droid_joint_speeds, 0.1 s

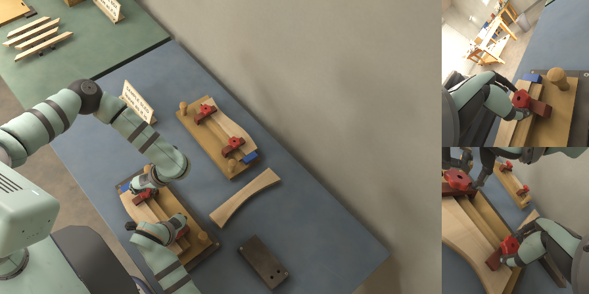R joints 34 23 -66 118 41 -115 109, 343 -7 892, 1 0 -100, 99 14 1, 27, tips 14 12 105, 13 65 105, 5 38 53. L joints 74 36 -93 93 138 -116 -104, 344 153 893, 0 0 -100, 83 -55 0, 27, tips 12 -12 104, 13 -66 105, 6 -38 53. Torso joints 336. Base. Camera 122 -372 2066, 37 36 -86, 76 -65 5

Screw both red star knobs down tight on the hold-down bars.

[0.67, 0.81, -0.43, 0.00, 0.19, 2.46, -2.46, 0.65, 0.000, 0.000, 0.000, 0.000, 0.000, 0.000, 0.000, -0.006, 0.036, -0.23, 0.40, 0.24, -0.07, 0.16, 0.90, 0.80, 0.65, 0.000, 0.000, 0.000, 0.000, 0.000, 0.000, 0.000, 0.000, 0.000, 0.000, 0.000, 0.000, 0.00]
